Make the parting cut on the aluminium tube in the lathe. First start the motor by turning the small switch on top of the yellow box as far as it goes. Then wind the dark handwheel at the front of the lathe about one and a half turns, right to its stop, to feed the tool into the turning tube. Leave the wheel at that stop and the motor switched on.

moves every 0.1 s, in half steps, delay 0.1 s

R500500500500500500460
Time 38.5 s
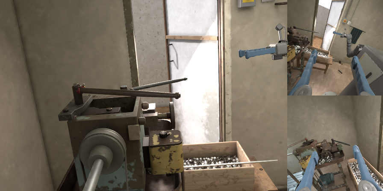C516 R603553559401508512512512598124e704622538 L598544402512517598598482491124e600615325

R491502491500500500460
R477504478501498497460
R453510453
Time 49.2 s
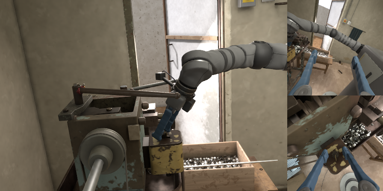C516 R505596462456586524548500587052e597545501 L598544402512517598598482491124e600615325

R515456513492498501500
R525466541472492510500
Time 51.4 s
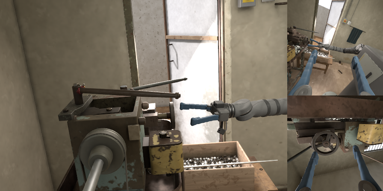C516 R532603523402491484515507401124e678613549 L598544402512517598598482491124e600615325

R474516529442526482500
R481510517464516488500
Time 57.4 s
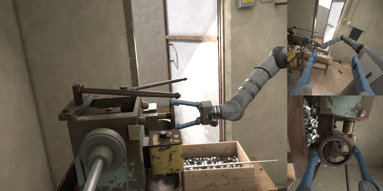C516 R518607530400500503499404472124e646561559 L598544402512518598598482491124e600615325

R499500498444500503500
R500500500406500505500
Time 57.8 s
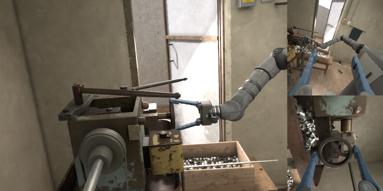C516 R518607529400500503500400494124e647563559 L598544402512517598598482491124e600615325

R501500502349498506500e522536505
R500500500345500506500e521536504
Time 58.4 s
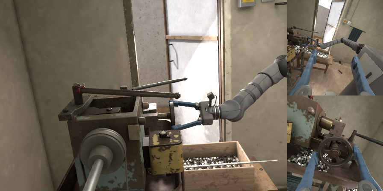C516 R517607529400500503502457590124e651572560 L598544402512517598598482491124e600615325

R500500500343500507500e519540498
R500500500343500507500e518540496
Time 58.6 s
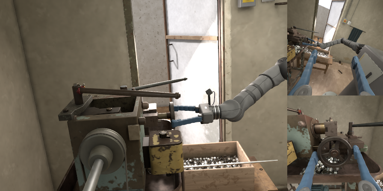C516 R518607529400500503503497600124e653575560 L598544402512517598598482491124e600615325

R500500500345500506500e518540496
R500500500345500506500e517542494
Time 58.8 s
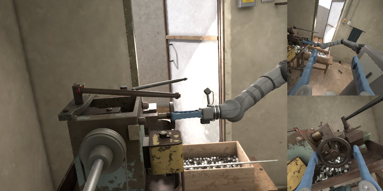C516 R518607529400500503503538592124e654578560 L598544402512517598598482491124e600615325

R502500499345500506500e516544493
R502500499345500506500e518546492
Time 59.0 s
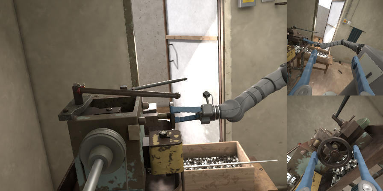C516 R518607529400500503502572569124e656581559 L598544402512517598598482491124e600615325

R500500500345500506500e517548490
R500500500345500506500e518550487
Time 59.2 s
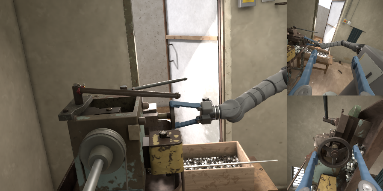C516 R518607529400500503501594534124e657584559 L598544402512517598598482491124e600615325

R500500500347500505500e518552486
R500500500366500505500e515548485
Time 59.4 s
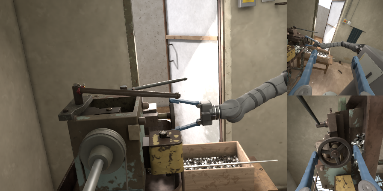C516 R518607529400500503500600494124e658588558 L598544402512517598598482491124e600615325

R500500500392500504500
R501500502431500502500
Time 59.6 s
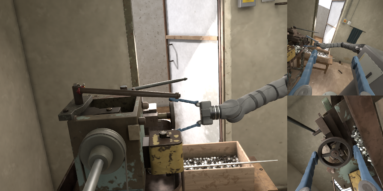C516 R518607529400500503499590456124e660592557 L598544402512517598598482491124e600615325

hold
hold
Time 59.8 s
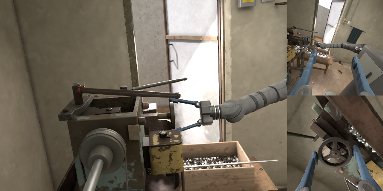C516 R518607529400500503498577436124e660595556 L598544402512517598598482491124e600615325

hold
hold
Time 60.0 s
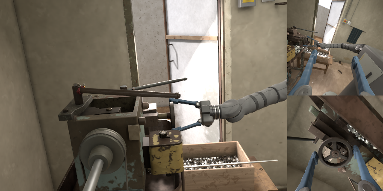C516 R518607529400500503498573431124e661595556 L598544402512517598598482491124e600615325

hold
hold
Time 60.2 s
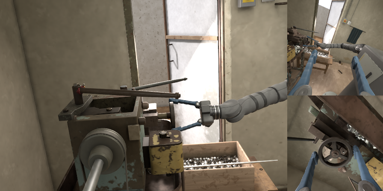C516 R518607529400500503498572431124e661595556 L598544402512517598598482491124e600615325

hold
hold
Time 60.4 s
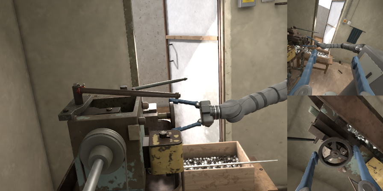C516 R518607529400500503498572431124e661595556 L598544402512517598598482491124e600615325

R500500500500500500460
R500500500500500500460
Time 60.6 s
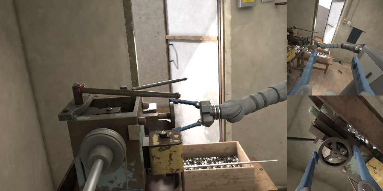C516 R518607529400500503498573431124e661595556 L598544402512518598598482491124e600615325

R500500500500500500460
R500500500500500500460
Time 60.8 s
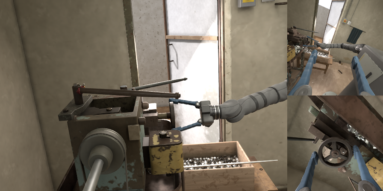C516 R518607529400500503498573431123e661595556 L598544402512518598598482491124e600615325

R500500500500500500490
R500500500500500500490
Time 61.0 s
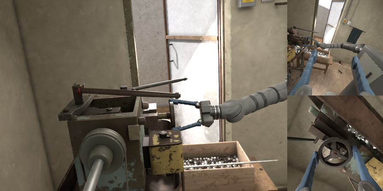C516 R518607529400500503498572431118e661595556 L598544402512518598598482491124e600615325

R500500500504500500490
R500500500526500499500
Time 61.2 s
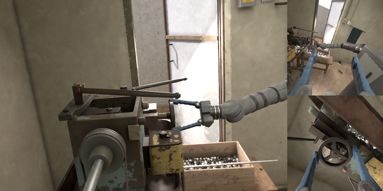C516 R518607529400500503498572431117e661595556 L598544402512518598598482491124e600615325

R500500500554500498500
R500500500589500497500
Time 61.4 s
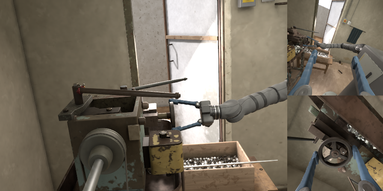C516 R518607529400500503498574433117e661595556 L598544402512518598598482491124e600615325

R500500500617500496500
R500500500636500496500e482450514
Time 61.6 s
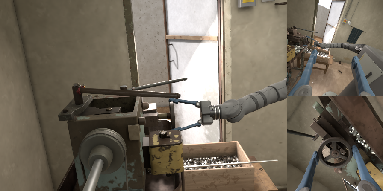C516 R518607529400500503499586448117e660593557 L598544402512518598598482491124e600615325

R500500500645500496500e482448513
R500500500647500495500e481450511
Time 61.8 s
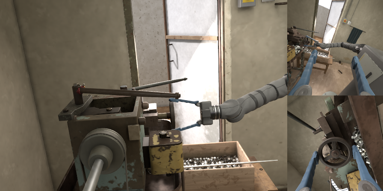C516 R518606529400500503499598480117e659590558 L598544402512518598598482491124e600615325

R500502500649500495500e482454508
R500502500649500495500e481458506
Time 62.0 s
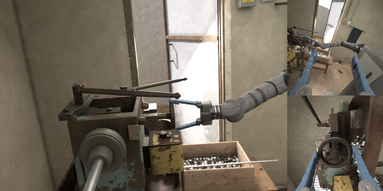C516 R518606529400500503500598519117e658586559 L598544402512518598598482491124e600615325

R498502501649500495500e483460506
R498504501649500495500e482462504
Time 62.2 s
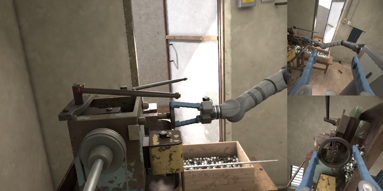C516 R518606529400500503501583555117e656582559 L598544402512518598598482491124e600615325

R498504501649500495500e481462502
R496504502649500495500e481462502
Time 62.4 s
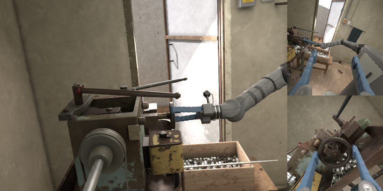C516 R518606529400500503502555583117e655579560 L598544402512518598598482491124e600615325

R496504502649502495500e480464500
R496504502649502495500e479464498
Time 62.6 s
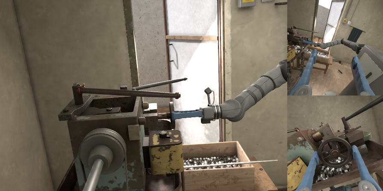C516 R518606529400500502502519598117e654576560 L598544402512518598598482491124e600615325

R495504504649502495500e478464499
R495504504649502495500e477464497
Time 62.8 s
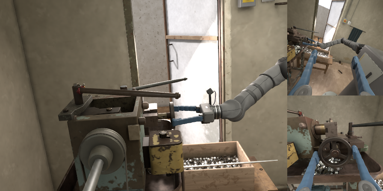C516 R518606529400500502502479598116e653573560 L598544402512518598598482491124e600615325

R495504504649502495500e476464495
R494504505647502495500e476462495
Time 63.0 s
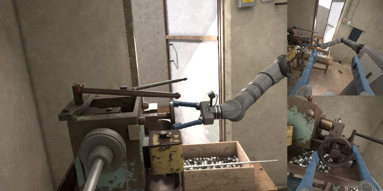C516 R518606528400500502502443582116e651570560 L598544402512518598598482491124e600615325

R494504505644502494500e475462494
R494504507634502495500e477464493
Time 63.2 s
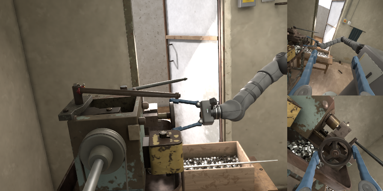C516 R518606528400500502501416554116e650567560 L598544402512518598598482491124e600615325

R494502507619502497500e477468493
R494502507598502498500
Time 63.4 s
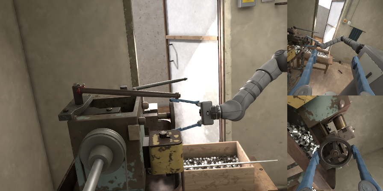C516 R518606528400500502501402520116e648564560 L598544402512517598598482491124e600615325

R494502507578500498500
R494502507558500498500
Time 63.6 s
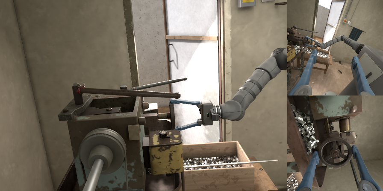C516 R518606528400500503500400491116e647562559 L598544402512517598598482491124e600615325

R494502507543500498500
R494502505529500500500
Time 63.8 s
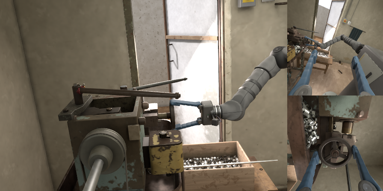C516 R518606528400500502499404474116e646561559 L598544402512517598598482491124e600615325

hold
hold
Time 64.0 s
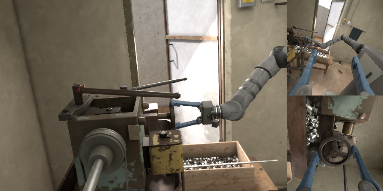C516 R519606529400499502500406466116e646560559 L598544402512518598598482491124e600615325

R493504499508502499490
hold
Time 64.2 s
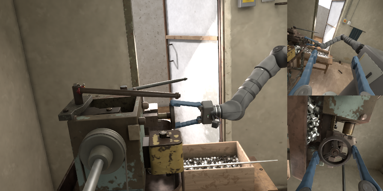C516 R519606529400499502500407464115e646560559 L598544402512518598598483491124e600615325

hold
R493504499504500498500
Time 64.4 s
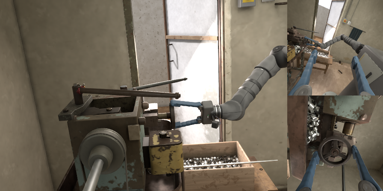C516 R519606529400499503500407463115e646560559 L598544402512517598598483491124e600615325

hold
hold
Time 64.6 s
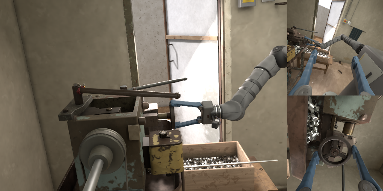C516 R519606529400499503500407463114e646560559 L598544402512517598598483491124e600615325

hold
hold
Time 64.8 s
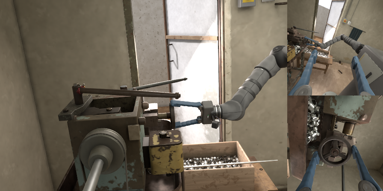C516 R519606529400499503500407463114e646560559 L598544402512518598598483491124e600615325

hold
hold
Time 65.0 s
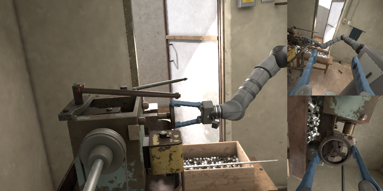C516 R519606529400499503500407463114e646560559 L598544402512518598598483491124e600615325

R498502501500500500500
hold
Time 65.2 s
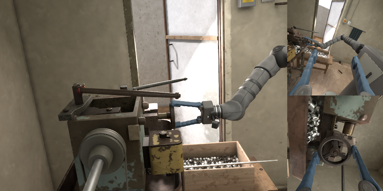C516 R519606529400499503500407462114e646560559 L598544402512518598598483491124e600615325

hold
hold
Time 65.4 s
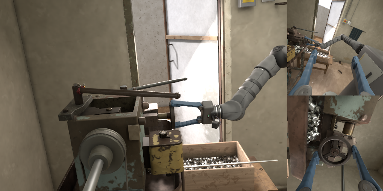C516 R519606529400499503500407462114e646560559 L598544402512517598598482491124e600615325

R500500500500500500500
hold
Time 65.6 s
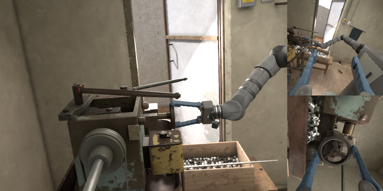C516 R519606529400499503500407462114e646560559 L598544402512517598598482491124e600615325

hold
hold
